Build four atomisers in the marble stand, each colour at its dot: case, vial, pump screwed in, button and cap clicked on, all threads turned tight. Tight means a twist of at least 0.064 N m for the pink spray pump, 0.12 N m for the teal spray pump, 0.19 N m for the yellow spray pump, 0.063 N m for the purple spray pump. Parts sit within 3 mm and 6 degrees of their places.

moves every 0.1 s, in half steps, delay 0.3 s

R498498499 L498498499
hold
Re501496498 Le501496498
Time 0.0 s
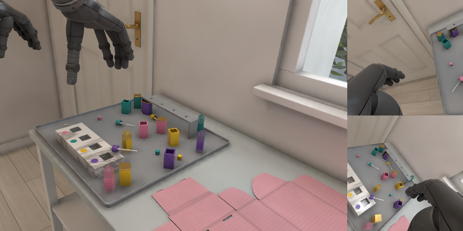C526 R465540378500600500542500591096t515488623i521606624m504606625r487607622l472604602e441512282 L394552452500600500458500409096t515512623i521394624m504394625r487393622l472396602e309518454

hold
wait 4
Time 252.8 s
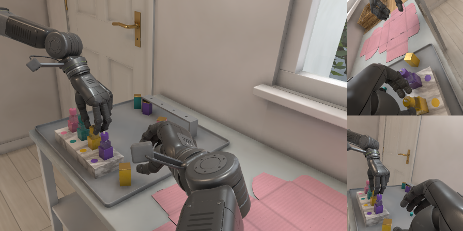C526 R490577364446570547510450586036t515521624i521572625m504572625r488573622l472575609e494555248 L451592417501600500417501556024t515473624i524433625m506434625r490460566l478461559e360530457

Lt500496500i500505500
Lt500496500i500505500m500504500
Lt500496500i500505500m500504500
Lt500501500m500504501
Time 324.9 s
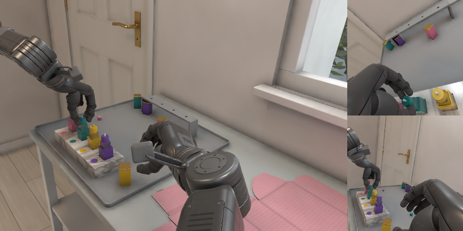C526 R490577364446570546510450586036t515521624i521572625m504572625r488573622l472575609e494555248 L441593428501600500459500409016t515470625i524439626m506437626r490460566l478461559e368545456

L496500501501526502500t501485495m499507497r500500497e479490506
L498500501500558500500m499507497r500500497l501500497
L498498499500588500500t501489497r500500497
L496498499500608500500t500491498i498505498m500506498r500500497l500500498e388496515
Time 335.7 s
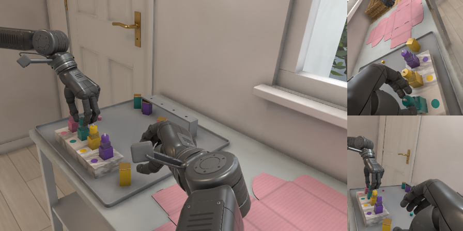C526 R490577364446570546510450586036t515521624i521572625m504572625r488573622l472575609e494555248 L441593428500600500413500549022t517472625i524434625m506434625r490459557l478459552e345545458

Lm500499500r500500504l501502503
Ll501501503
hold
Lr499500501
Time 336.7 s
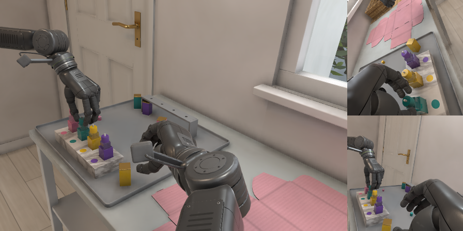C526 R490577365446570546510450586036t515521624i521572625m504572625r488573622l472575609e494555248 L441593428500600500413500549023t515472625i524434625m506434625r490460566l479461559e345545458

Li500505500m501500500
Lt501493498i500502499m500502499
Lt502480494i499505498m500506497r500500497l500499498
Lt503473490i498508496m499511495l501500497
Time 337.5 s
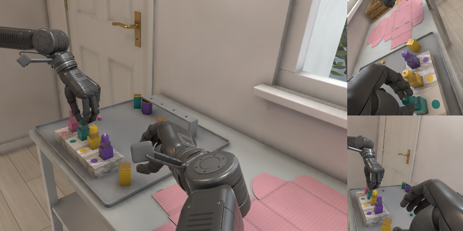C526 R490577364446570546510450586036t515521624i521572625m504572625r488573622l472575609e494555248 L441592428500600500413500549011t516465624i524439625m506438625r490460564l479461557e345545458

L498498499500562500500r500500497l500500498e537506500
L498498499500574500500
L499498498500578500500t499481493i498510497r500499498l500499498
L499498498500578500500t497480492i498511496
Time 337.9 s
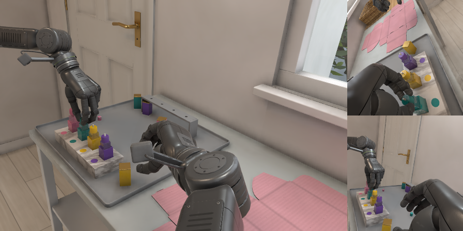C526 R490577364446570546510450586036t515521624i521572625m504572625r488573622l472575609e494555248 L441592428500600500417500556010t516464624i524439625m505439625r490460561l479461554e347546458

L499498498500570500500t495477490i498513495m501509495r499499498l500499499
L498498499500556500500t495475489i498514495m500510495r499499499l500499499
L498498499500534500500t494475489
Lm500509496r500498499l500499499
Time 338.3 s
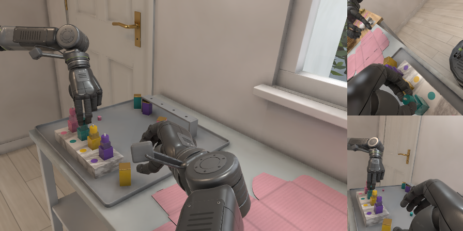C526 R490577365446570546510450586036t515521624i521572625m504572625r488573622l472575609e494555248 L441592428500600500452500588010t520465624i523439625m505441625r491460558l479460552e358548458

Lt492476490l500499500
hold
Lt494477491
Lt495489496i499507498m501504498
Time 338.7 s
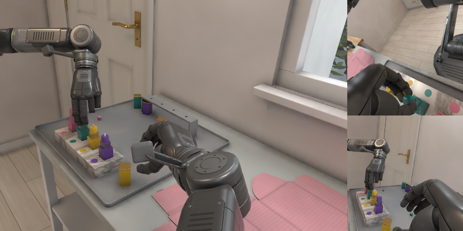C526 R490577365446570546510450586036t515521624i521572625m504572625r488573622l472575609e494555248 L441592428500600499482500598009t521464624i523438625m505442624r490459557l478459551e364549457

Lt500500499i500499500m499500500
Lt500501500m500499500
Lt499501500i500499500m500498500
Lt499501500i500498500m500497500
Lt499502500i500497500m500496500
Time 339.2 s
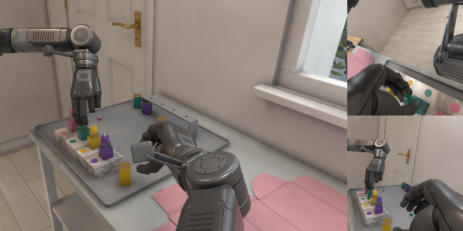C526 R490577364446570546510450586036t515521624i521572625m504572625r488573622l472575609e494555248 L441592428500600500482500598011t522466624i523437626m505441624r490457556l478458551e364549457

Lt496506500i500497500m500494501r500500503l500501501
Lt495505500i500499500m501495501r500501504l501503503
Lr500503505l501502506
Lt497501500r500502505
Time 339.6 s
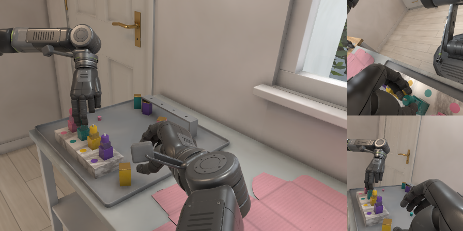C526 R490577364446570546510450586036t515521624i521572625m504572625r488573622l472575609e494555248 L441592428500600500482500598016t521467624i523435626m505438624r490457556l478458551e364549457

Lt498501500i501500500m501500500r500500504l500500503
Lr500499503l500501502
Lr500500502l500500502
hold
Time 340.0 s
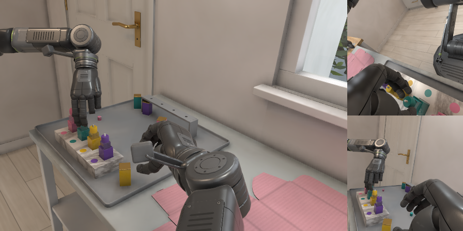C526 R490577364446570547510450586036t515521624i521572625m504572625r488573622l472575609e494555248 L441592428500600500482500598024t516472624i523434626m506433625r490460563l479460557e364549457

Lr500501501
L498492501e502490501
L496474501500498500500r500500501l501500501
L495458503500492500500
L488454509500478500500
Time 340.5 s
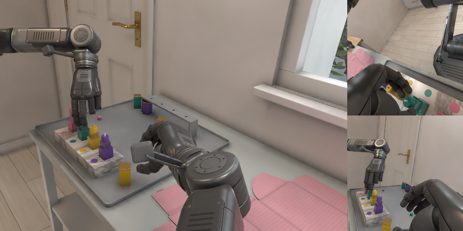C526 R490577364446570546510450586036t515521624i521572625m504572625r488573622l472575609e494555248 L441592428500600500482500598024t515473624i524434626m506433625r490460566l478461559e365549457

L483464515500466500500
L478474520500460500500
L477480523499460498500
L476486525500460500500e440488501
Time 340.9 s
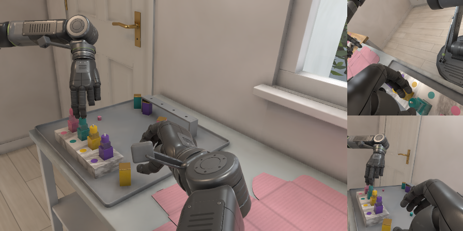C526 R490577364446570547510450586036t515521624i521572625m504572625r488573622l472575609e494555248 L440586429499600500474500596024t515473624i524434626m506433625r490460566l479461560e363546457

L473492524500460500500
L473498524500460500500
L473502524500458500500
L477512523500460500500
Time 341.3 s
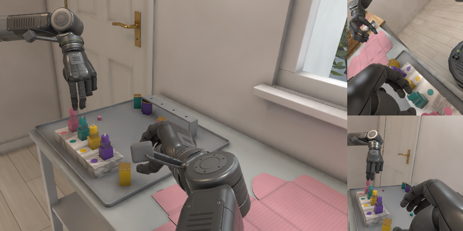C526 R490577364446570546510450586036t515521624i521572625m504572625r488573622l472575609e494555248 L437582433500600500452500588024t515473624i524434626m506433625r490460566l479461560e352544458

L482518517500464500500
L489514511
L495504503502492499500
hold
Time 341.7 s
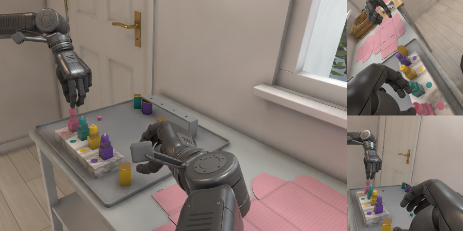C526 R490577364446570546510450586036t515521624i521572625m504572625r488573622l472575609e494555248 L432584438500600499428500569024t515473624i524434626m506433625r490460566l479461560e341543457

hold
hold
hold
L499512498
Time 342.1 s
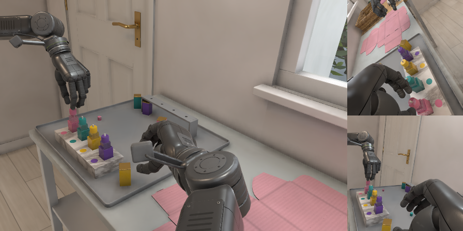C526 R490577365446570546510450586036t515521624i521572625m504572625r488573622l472575609e495555248 L431585439500600500423500564024t515473624i524434626m506433625r490460566l479461560e338544457

L499526498
L499532498
L499524498500498500500
L499512498500494500500
L498504499500486500500
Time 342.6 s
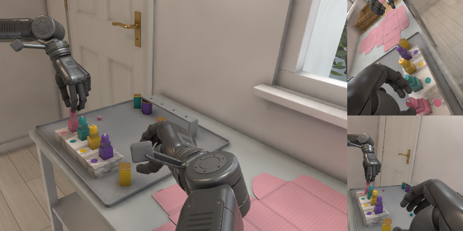C526 R490577365446570546510450586036t515521624i521572625m504572625r488573622l472575609e494555248 L431588439500600500423500564024t515473624i524434626m506433625r490460566l479461560e338545457

L498500501500456500500e474488495
L498498501500426500500
L498496499499408498500
L498496499499408498500
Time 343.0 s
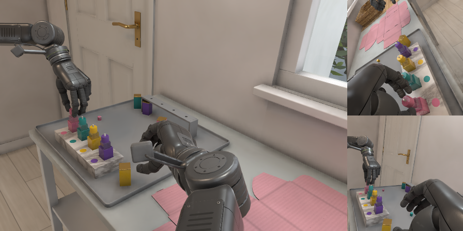C526 R490577365446570546510450586036t515521624i521572625m504572625r488573622l472575609e494555248 L431591438499600500420500559024t515473624i524434626m506433625r490460566l479461560e337546457

L498498499500408500500
L500498500500404500500
L499498498502400499500
L500498500502392499500
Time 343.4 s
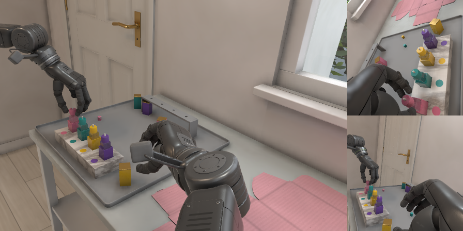C526 R490577364446570546510450586036t515521624i521572625m504572625r488573622l472575609e494555248 L431591439500600500400500506024t515473624i524434626m506433625r490460566l479461560e330543455

L500498500502382499500
L502496499500376500500e621498513
L502496499500374500500i500503499m500501500
L500498500502382499500t500496500i500506499m500505500e628476497
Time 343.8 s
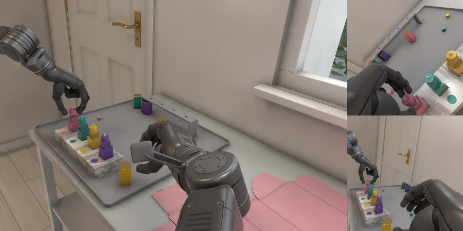C526 R490577365446570546510450586036t515521624i521572625m504572625r488573622l472575609e495555248 L431591439499600500418499442024t515473624i524434626m506433625r490460566l479461560e336543456

L498500499502392501500i500505500e613452489
L496496501502424501500i500503500m500505500e579444485
L496494501501456502500t500497500
L496500501499486502500t500495499i499502499m500503499r500500499l500500499e514480496
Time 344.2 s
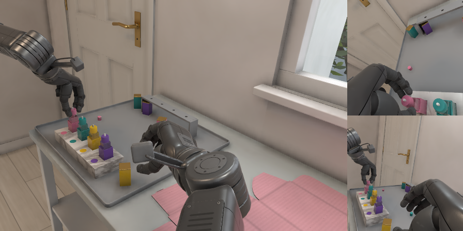C526 R490578365446570546510450586036t515521624i521572625m504572625r488573622l472575609e494555248 L431591438501600500484500401019t515471624i524438625m506436625r490460566l479461560e359543458

L496500501499504502500t501487496i499506498m499506497r500500497l500500497e499478498
L498500501500534500500t501484495i499507498m499508496e473468501
L498500499500564500500i499507498r500500497l501500497
L496502499500592500500i498508498m500508497r500500497
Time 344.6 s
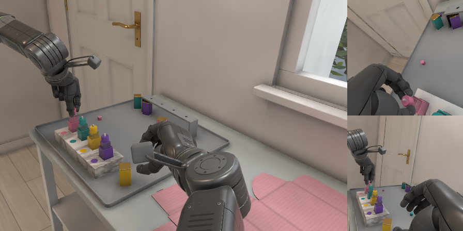C526 R490577364446570546510450586036t515521624i521572625m504572625r488573622l472575609e494555248 L431591439500600500511500401014t515468624i524440625m506439625r490460566l479461559e368535456

L496502499498606501500t501484494i498509497m500509496r500500497l501500498
L496500501498616501500t501482494i498510497m500509496r500500497l500500498
L498500501499618498500t501481493m500509496r500500497l500500498
L498498501499612498500l500500498
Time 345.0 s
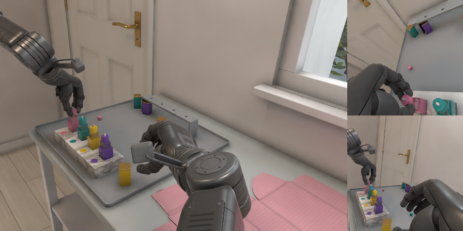C526 R490577364446570547510450586036t515521624i521572625m504572625r488573622l472575609e494555248 L431592438500600500467500405011t516467624i523441625m506440625r490460562l479461556e360532457

L498498501499604498500t500483494r500499498l500499498e418508487
L498496501499598498500t500485495i499509497m500508497
L498496501499592496500t500486495i499508497m500507497r499499498l500499499
L500498500498588499500t500488496i499507498m500506498r499499499l500499499
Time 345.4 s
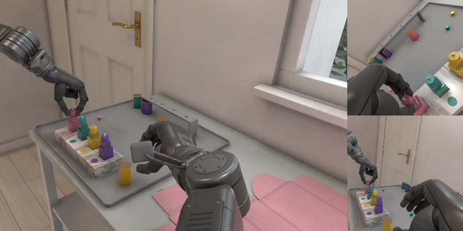C526 R490577365446570546510450586036t515521624i521572625m504572625r488573622l472575609e494555248 L431592438499600500412499453011t516466624i523441625m506440625r491460559l479460553e338535456

L501498502498586499500t500489497i499506498
L501498502499588498500r500498499l500499499e520524507
L498498501499592498500t500490497i499505498m499506498e538540511
L498500499500602500500t500490497m499505498
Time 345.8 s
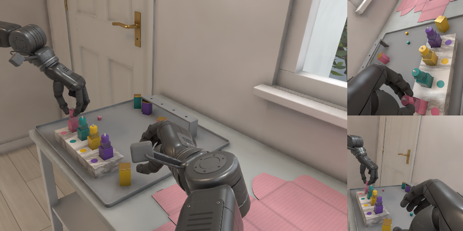C526 R490577364446570546510450586036t515521624i521572625m504572625r488573622l472575609e494555248 L431592438499600500401499512011t515467624i524441625m507440625r490459557l478459552e330536455

L499498498500608500500t500491497i499504498
L499496498499606498500i499504499m500504498
L499496498499594498500m500505498
L498498499500564500500t500488496i499506498m500506497
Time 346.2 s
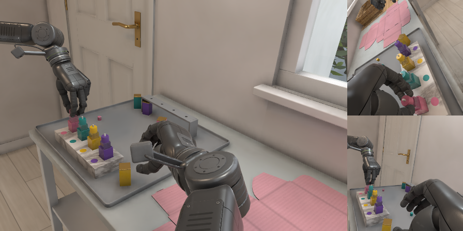C526 R490577365446570546510450586036t515521624i521572625m504572625r488573622l472575609e495555248 L431592439499600500421500561012t515467624i524441625m506440625r490457556l478458551e337542457

L498498499500532500500t500491497i499505498m500505498
L498498499502510499500t500498499i500501499m500501499
Lt500501500i500499500m500499500
Lt500501500i500498500m500498500
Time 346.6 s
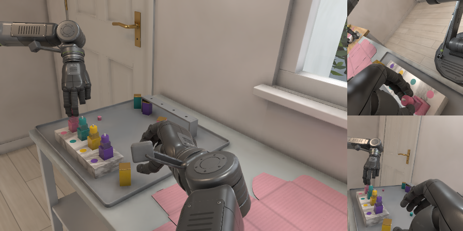C526 R490577365446570546510450586036t515521624i521572625m504572625r488573622l472575609e494555248 L431592439500600499472501596011t515467624i524441625m506440625r490457556l478458551e351545458

Lt500502500i500498500m500498500
Lt500502500i500497500m500497500
Lt500503500i500497500m500497500
hold
